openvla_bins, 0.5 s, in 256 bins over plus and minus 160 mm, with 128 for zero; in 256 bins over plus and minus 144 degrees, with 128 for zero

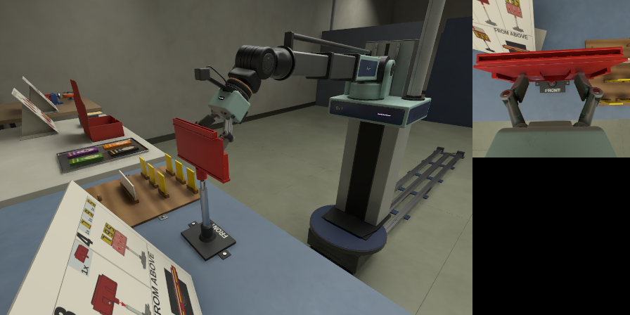R -72 -22 528, -51 85 -11, -63 -28 72, 82. Camera 419, -3 -92 -39

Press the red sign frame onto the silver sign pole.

128 137 132 128 128 128 192
